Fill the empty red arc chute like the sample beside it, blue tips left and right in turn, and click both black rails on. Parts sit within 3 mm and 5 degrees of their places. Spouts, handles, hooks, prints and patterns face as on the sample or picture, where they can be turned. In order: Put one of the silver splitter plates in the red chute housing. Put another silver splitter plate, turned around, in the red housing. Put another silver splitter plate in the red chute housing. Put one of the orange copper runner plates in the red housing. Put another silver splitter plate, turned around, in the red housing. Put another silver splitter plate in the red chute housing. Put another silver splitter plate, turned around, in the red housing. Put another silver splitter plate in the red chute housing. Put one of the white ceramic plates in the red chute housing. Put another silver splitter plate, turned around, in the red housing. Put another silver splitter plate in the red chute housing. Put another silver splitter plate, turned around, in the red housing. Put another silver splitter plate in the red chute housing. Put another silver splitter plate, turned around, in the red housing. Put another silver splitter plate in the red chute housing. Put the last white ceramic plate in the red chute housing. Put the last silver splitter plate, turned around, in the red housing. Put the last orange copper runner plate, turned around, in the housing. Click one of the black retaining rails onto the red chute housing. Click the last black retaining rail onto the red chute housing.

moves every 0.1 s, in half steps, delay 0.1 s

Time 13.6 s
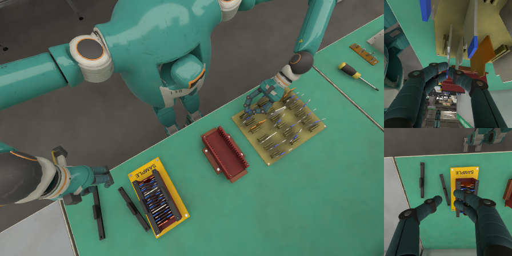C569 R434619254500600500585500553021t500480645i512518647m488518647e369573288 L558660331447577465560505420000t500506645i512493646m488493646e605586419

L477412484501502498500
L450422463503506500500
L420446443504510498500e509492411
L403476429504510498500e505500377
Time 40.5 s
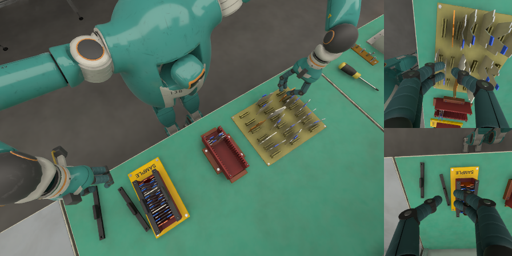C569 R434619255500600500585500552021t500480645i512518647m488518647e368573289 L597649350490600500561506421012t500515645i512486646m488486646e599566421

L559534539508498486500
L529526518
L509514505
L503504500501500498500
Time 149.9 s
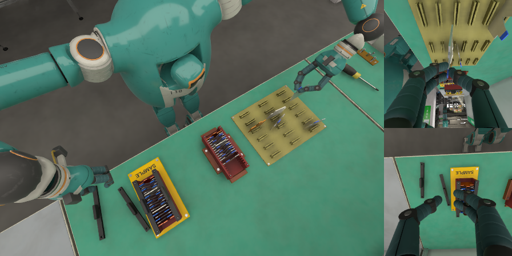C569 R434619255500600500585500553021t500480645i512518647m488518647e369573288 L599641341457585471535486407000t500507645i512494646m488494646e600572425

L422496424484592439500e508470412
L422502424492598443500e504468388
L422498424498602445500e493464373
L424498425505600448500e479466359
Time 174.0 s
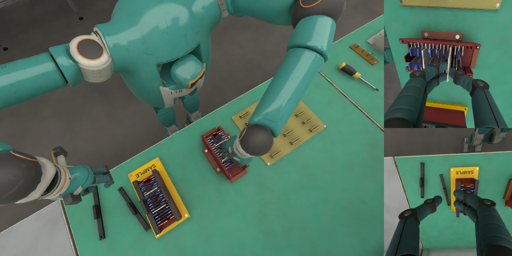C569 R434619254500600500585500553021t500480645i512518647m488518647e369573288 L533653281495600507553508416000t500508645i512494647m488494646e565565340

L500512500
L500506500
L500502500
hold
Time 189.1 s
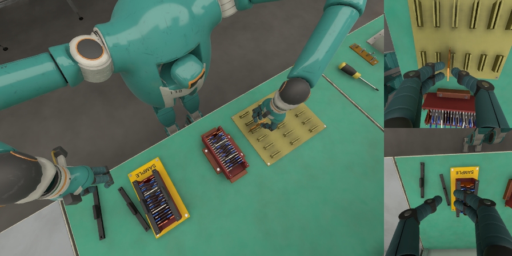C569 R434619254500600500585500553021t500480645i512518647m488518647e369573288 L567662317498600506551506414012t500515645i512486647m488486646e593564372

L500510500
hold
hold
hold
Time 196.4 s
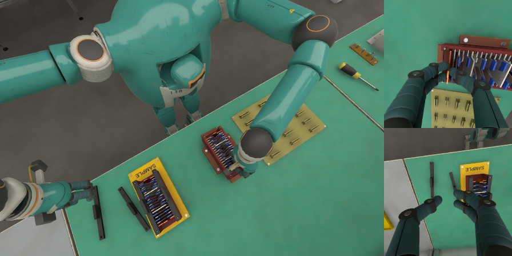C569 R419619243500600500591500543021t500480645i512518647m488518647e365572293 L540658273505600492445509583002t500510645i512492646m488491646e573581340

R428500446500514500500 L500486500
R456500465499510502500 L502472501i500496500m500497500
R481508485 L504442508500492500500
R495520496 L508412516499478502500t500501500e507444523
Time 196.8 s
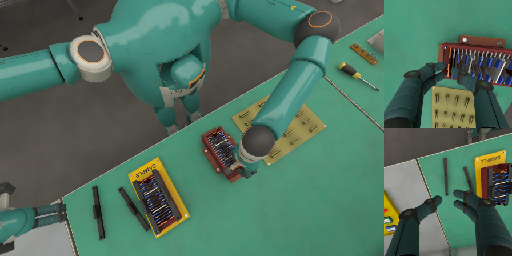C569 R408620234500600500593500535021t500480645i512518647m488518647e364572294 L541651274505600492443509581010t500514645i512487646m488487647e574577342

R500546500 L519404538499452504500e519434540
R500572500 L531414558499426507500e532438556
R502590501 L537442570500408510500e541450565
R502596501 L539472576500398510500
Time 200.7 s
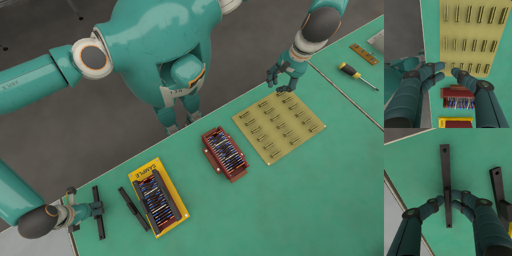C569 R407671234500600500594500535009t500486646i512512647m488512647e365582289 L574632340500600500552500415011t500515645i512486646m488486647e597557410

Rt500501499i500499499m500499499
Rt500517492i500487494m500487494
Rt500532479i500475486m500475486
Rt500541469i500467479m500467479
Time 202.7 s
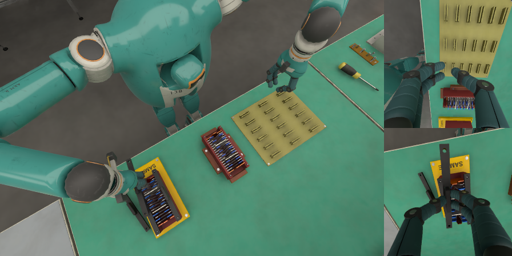C569 R459640259502600501591498542003t500490644i512510646m488510646e387585271 L574632340500600500552500415011t500515645i512486646m488486647e597557410

R624500556502494497500 L502500501
R622500555502496497500e618514460
R622500558500494497500e625508471
R622500558500494497500e627508480
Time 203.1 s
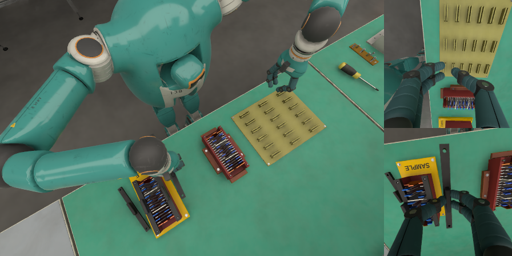C569 R486639271503600502589496546003t500490644i512510646m488510646e414589262 L574632340500600500552500415011t500515645i512486646m488486647e597557410

R621502557502494497500e629510492
R624500556501494496500e629506504
R624500556e626502518
R622502558500496497500e625502529
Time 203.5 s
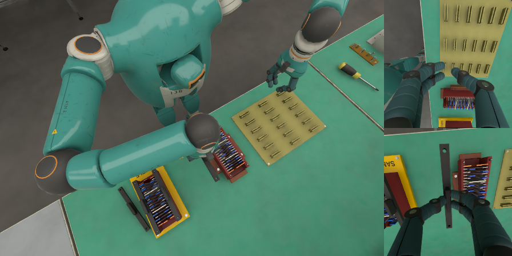C569 R513640284505600503587495550003t500490644i512510646m488510646e443590262 L574632340500600500552500415011t500515645i512486646m488486647e597557410

R606518550501494498500e605510532
R583538537
R553544524501498496500
R523532510
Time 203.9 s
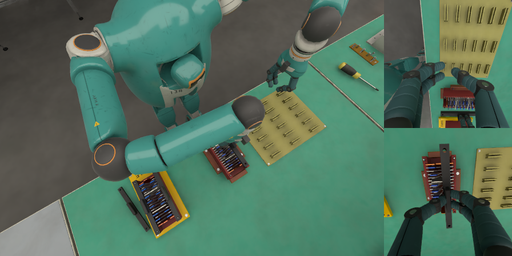C569 R534645294505600504585494552003t500490644i512510646m488510646e461594269 L574632340500600500552500415011t500515645i512486646m488486647e597557410

R504520501
hold
hold
hold
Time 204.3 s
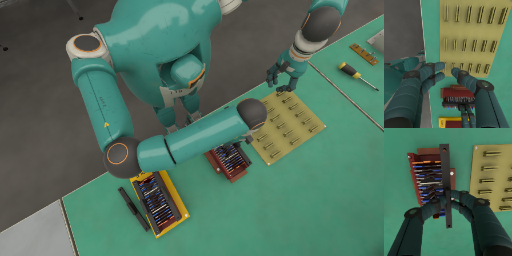C569 R536649295506600504585493552003t500490644i512510646m488510646e461595269 L574632340500600500552500415011t500515645i512486646m488486647e597557410

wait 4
Rt500536473i500466478m500466478
hold
hold
R503504500501500498500
R504508498502500497500
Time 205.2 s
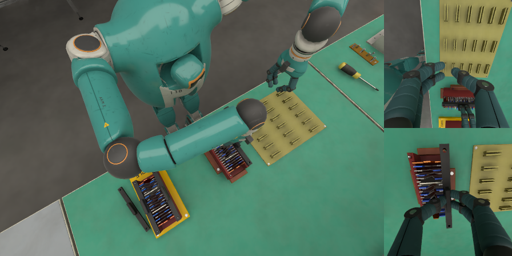C569 R536649295507600504585492552003t500490644i512510646m488510646e461595269 L574632340500600500552500415011t500515645i512486646m488486647e597557410

R504512498504500495500
R504514498
R501516498501500498500
R500518500
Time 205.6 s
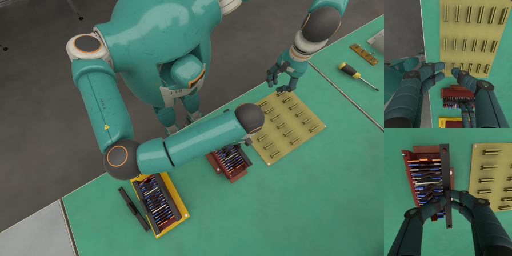C569 R537652295509599506585489552003t500490644i512510646m488510646e460598268 L574632340500600500552500415011t500515645i512486646m488486647e597557410

R500516500
R500514500
R500512500
R500510500
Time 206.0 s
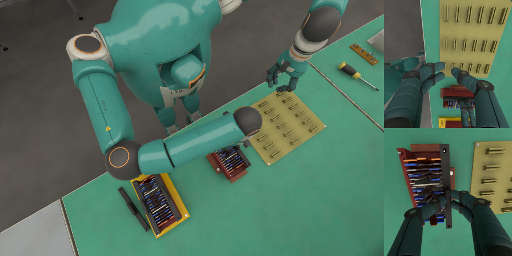C569 R537655294509599506585489552003t500490644i512510646m488510646e460600268 L574632340500600500552500415011t500515645i512486646m488486647e597557410

R500506500
hold
hold
R500506500
R500510500
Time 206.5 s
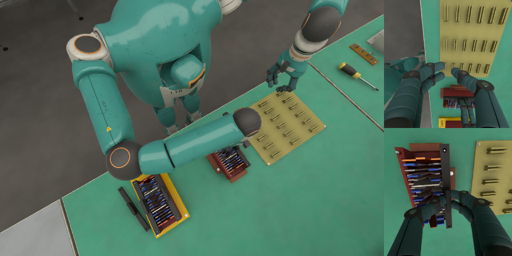C569 R537656294509599506585489552003t500490644i512510646m488510646e460600268 L574632340500600500552500415011t500515645i512486646m488486647e597557410

R500514500
R500520500
R500522500t500536475
R498524499t500537472i500467480m500467480
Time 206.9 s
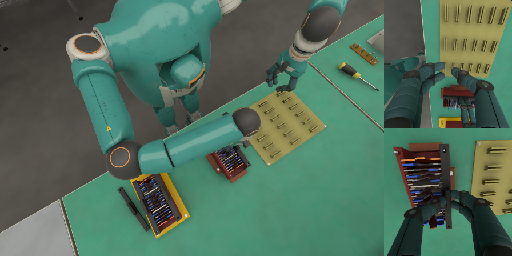C569 R537657295510599506585489552002t500490643i512510646m488510646e460601268 L574632341500600500552500415011t500515645i512486646m488486647e597557410

R500524500
hold
hold
R500518500
R500512500
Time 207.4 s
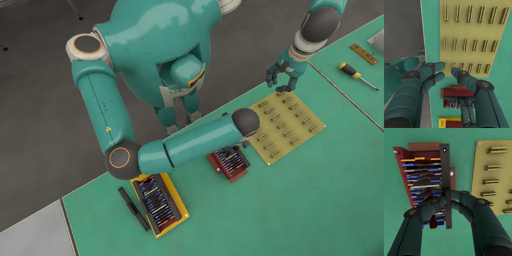C569 R537657295510599506585488552002t500490643i512510646m488510646e460601268 L574632341500600500552500415011t500515645i512486646m488486647e597557410

R500506500
R500500500
R500498500
R500496500
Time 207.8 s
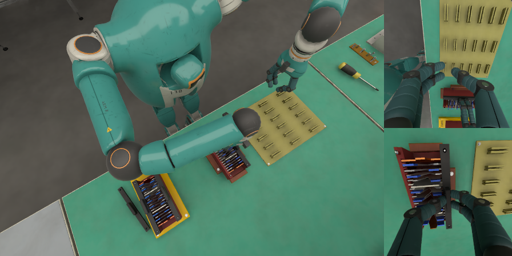C569 R537657295509599506585489552002t500490643i512510646m488510646e460601268 L574632340500600500552500415011t500515645i512486646m488486647e597557410

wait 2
Rt500530481i500474486m500474486
Rt500511495i500490496m500490496
Rt500499500i500501500m500501500
Rt500498500i500502500m500502500
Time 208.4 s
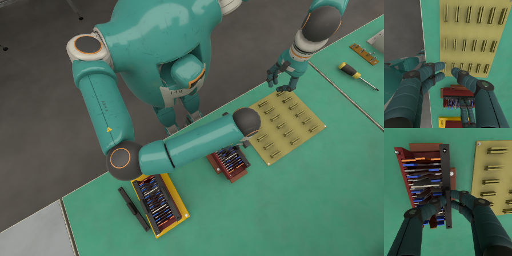C569 R537656295509599506585489552004t500489644i512511647m488510646e460601268 L574632340500600500552500415011t500515645i512486646m488486647e597557410

Rt500498500i500503500m500503500
Rt500497499i500504499m500503499
Rt500494500i500506500m500506500
Rt500493501i500505500
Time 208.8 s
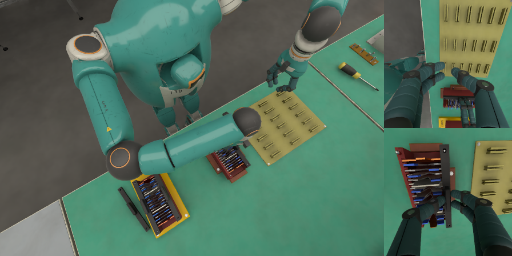C569 R537656295509599506585489552011t500486644i512514646m488514646e460600268 L574632340500600500552500415011t500515645i512486646m488486647e597557410

Rt500496501
hold
R500500500t500500501
R500488500
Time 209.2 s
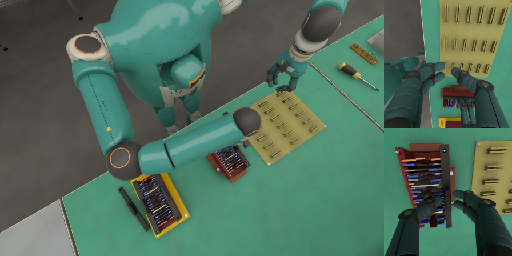C569 R537656295509599506585489552020t500481645i512518647m488518647e460601268 L574632340500600500552500415011t500515645i512486646m488486647e597557410

R500472500
R495454496
R486444492
R460460476501498498500e458474482
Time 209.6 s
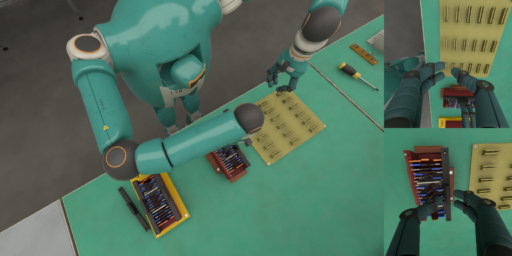C569 R535647294509599506585489552020t500481646i512518647m488518647e459596268 L574632340500600500552500415011t500515645i512486646m488486647e597557410

R431484458501496498500
R403496442503494500500
R388500435504494498500
R382500433502494497500
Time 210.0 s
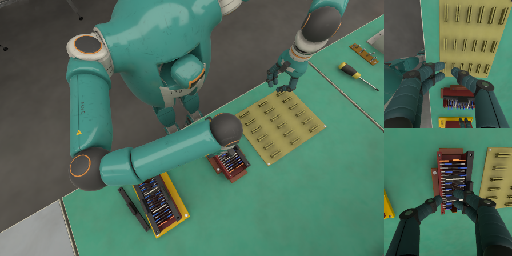C569 R516645282511599508583487555020t500481646i512518647m488518647e437595261 L574632340500600500552500415011t500515645i512486646m488486647e597557410

R381500432501494498500
R385500433503494500500e375488506
R384502431503494500500
R384500431501494498500
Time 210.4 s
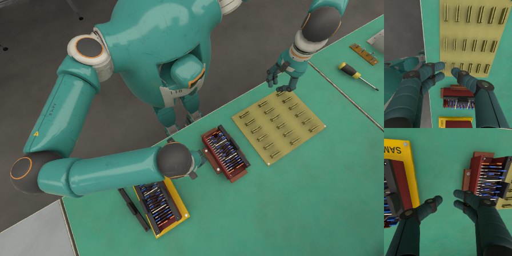C569 R490645267512599510580484558020t500481646i512518647m488518647e408594262 L574632340500600500552500415011t500515645i512486646m488486647e597557410

R382500430501492498500
R385500430501492498500
R383502429501494498500
R385502433501494498500
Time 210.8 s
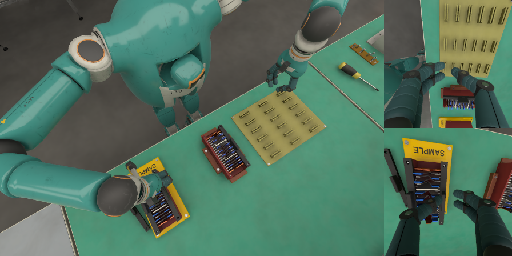C569 R464645251514598511576482562020t500481646i512518647m488518647e386590271 L574632340500600500552500415011t500515645i512486646m488486647e597557410

R387508434501494498500e439476541
R400528439501494498500e457482532
R417550450501496498500e470500522
R446568468
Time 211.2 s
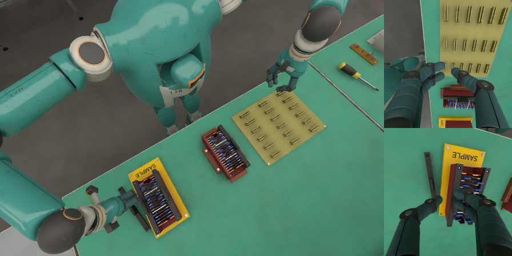C569 R442651238515598514573480565020t500481646i512518647m488518647e376588278 L574632341500600500552500415011t500515645i512486646m488486647e597557410

R477568484500498500500
R495554496
R500530500
R500512500 L500500500
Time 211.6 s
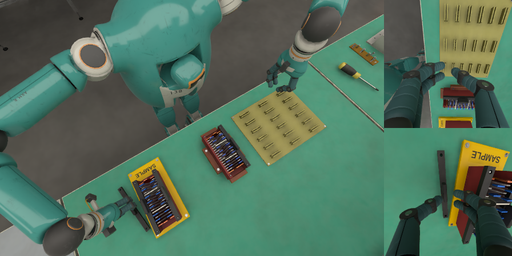C569 R439662236515598514573480565020t500481646i512518647m488518647e375591278 L574632340500600500552500415011t500515645i512486646m488486647e597557410

hold
hold
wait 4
R502508501
R503518502
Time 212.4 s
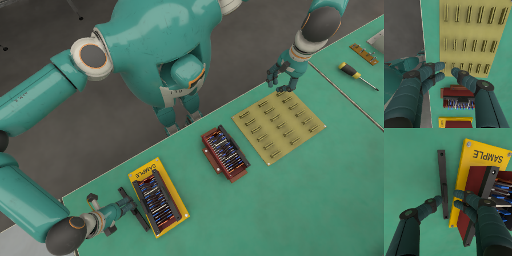C569 R439663236515598514573480565020t500481646i512518647m488518647e375592277 L574632340500600500552500415011t500515645i512486646m488486647e597557410

R502530501500502500500
R502534501
R500528500
R500518500
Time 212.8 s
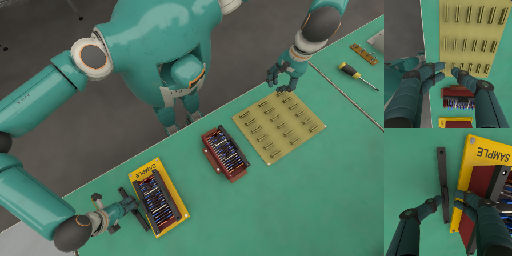C569 R440669237515598514573480565020t500481646i512518647m488518647e376595277 L574632340500600500552500415011t500515645i512486646m488486647e597557410

R500508500
hold
hold
Rt500505500i500495500m500495500
hold
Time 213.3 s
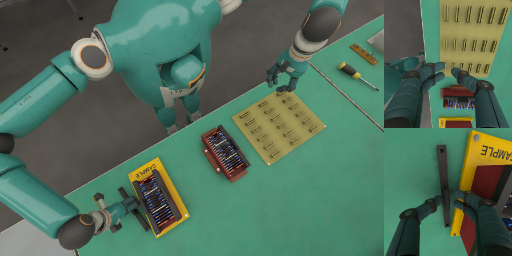C569 R440670237515598513573480565020t500481646i512518647m488518647e376595277 L574632340500600500552500415011t500515645i512486646m488486647e597557410

Rt500506500i500495500m500495500
Rt500506500i500495500m500495500
Rt500506500i500495500m500495500
Rt500501500i500495500m500495500
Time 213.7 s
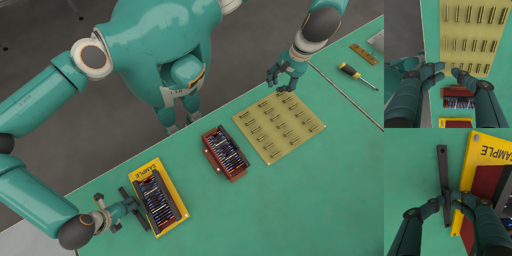C569 R440670237515598513573480565009t500487646i512513647m488513647e376595277 L574632340500600500552500415011t500515645i512486646m488486647e597557410

Rt500509496i500494497m500494497
Rt500525485i500481490m500481490
Rt500539472i500471483m500471483
Rt500541468i500469481m500468481
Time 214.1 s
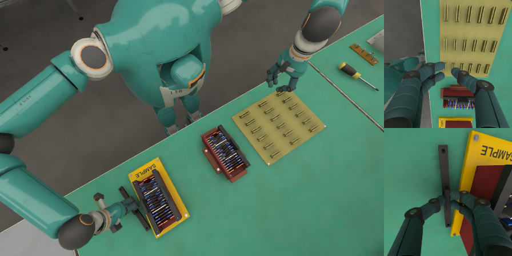C569 R440670237515598513573480565004t500489645i512510646m488510646e376595277 L574632340500600500552500415011t500515645i512486646m488486647e597557410

Ri500469481
Rt500539470m500468481
R500494500
R500484500
